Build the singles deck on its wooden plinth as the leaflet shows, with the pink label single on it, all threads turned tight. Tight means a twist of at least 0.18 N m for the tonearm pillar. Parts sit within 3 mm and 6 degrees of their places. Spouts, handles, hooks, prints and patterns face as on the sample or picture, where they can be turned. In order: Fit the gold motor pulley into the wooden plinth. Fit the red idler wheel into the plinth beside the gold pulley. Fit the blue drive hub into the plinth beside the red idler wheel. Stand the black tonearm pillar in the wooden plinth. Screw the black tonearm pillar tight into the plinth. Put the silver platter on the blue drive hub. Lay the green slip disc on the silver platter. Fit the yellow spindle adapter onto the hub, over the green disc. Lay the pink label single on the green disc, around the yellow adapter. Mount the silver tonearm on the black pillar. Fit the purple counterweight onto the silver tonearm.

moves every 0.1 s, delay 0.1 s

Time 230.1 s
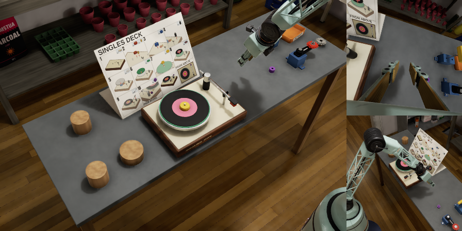C550 R589766560486588546579481559041e626599452

R544519521504498510500
R544517522503498511500
R545519522502498512500
R546520522502499513500
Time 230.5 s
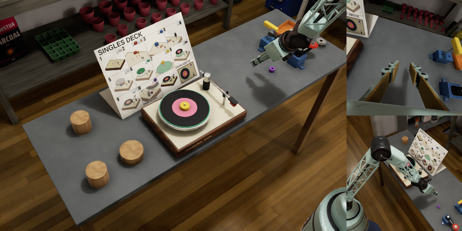C550 R607774568472582550579490560041e639603463

R546519522502501511507
R541518522502502508500
R533515520501503504500
R522511514
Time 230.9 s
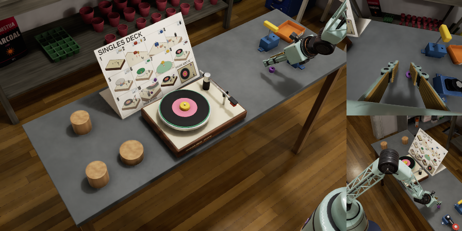C550 R625782576461576552580500560048e657612477

R512507508
R504504503500502499500
hold
hold
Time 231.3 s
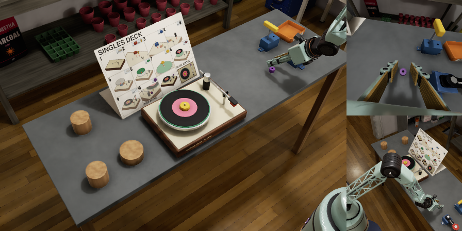C550 R630785579462576553581501558047e661616481

R500500500
hold
hold
hold
R500501500502500501500
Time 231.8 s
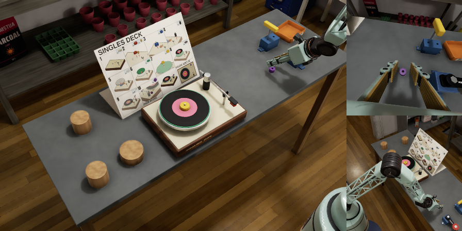C550 R630785579462576553582500558047e661616481

R500504499504500503500
R501507498507500506500
R501510499510500508500
R502512498511500509500
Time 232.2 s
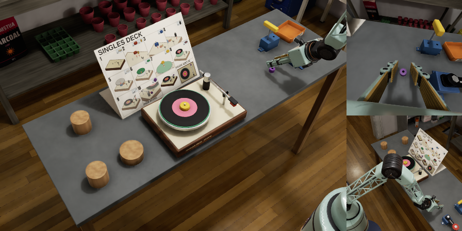C550 R630786578460571557582500558047e662618483

R502512498512500509500
R502511498512499509500
R502512498512499509500
R502512499511500509500
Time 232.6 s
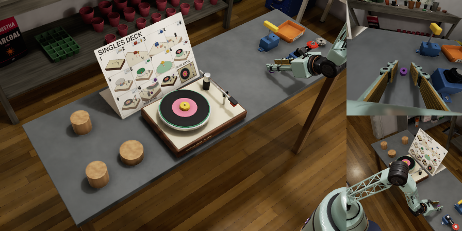C550 R631791578453557568582500558048e668628493

R502511498509500508500
R501509499506500505500
R500507499
hold
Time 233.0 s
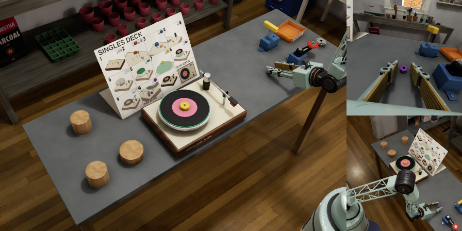C550 R631795577449544574582500557047e673641503

R500502500
hold
hold
R500500500500500501467
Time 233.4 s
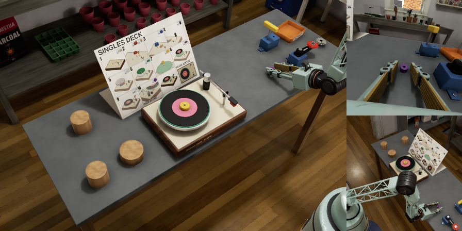C550 R631796577448543574582500557047e674643504

hold
hold
hold
hold
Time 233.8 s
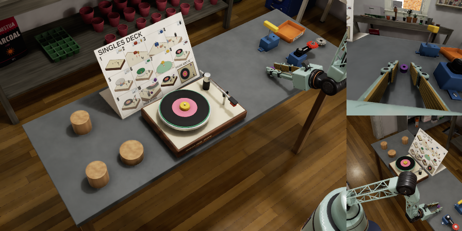C550 R631796577448542574582501557039e674643505

hold
hold
hold
hold
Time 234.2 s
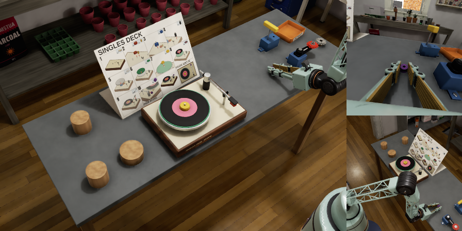C550 R631796577448542574582501557026e674643505

hold
R498494500501499499500
R493487501
R479480502499498495500
R465477504497497491500
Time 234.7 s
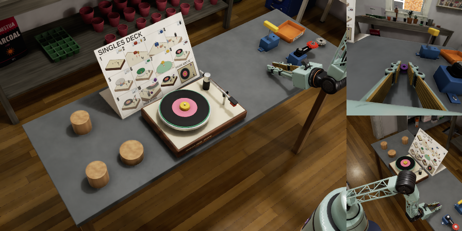C550 R629793577447542574581499558026e673641503

R459479503495497486500
R461482502493498483500
R463485501491500482500
R463486499490501481500
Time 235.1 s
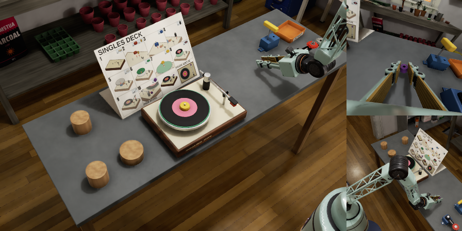C550 R613785579453557568577489563026e656626491

R462485498489502482500
R461485497489502482500
R459484495488503483500
R459485494488504484500
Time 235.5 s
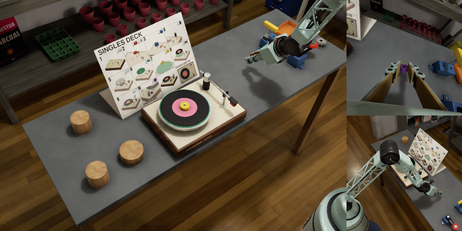C550 R598780579471577557575481564026e637613476

R458485493488505486500
R459486492487505487500
R460486492486506488500
R461487490485506489500
